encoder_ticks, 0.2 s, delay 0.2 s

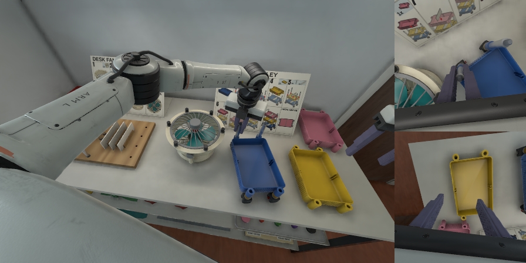R joints 94 41 -97 59 -85 88 -162, 588 -356 199, 0 0 -100, 0 100 0, 75. L joints 88 6 -100 57 -94 73 -133, 609 37 134, 18 -1 -98, -10 -100 -1, 15. Torso joints 371. Base. Head 23 48. Camera 143 31 598, 62 26 -74, 39 -92 0
3113,2513,946,2717,1080,3046,201,75,3048,2118,905,2694,982,2879,532,15,371,0,0,2048,2309,2594

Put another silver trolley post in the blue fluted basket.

3113,2513,946,2717,1080,3046,201,75,3046,2118,904,2695,981,2877,533,38,371,0,0,2048,2309,2594
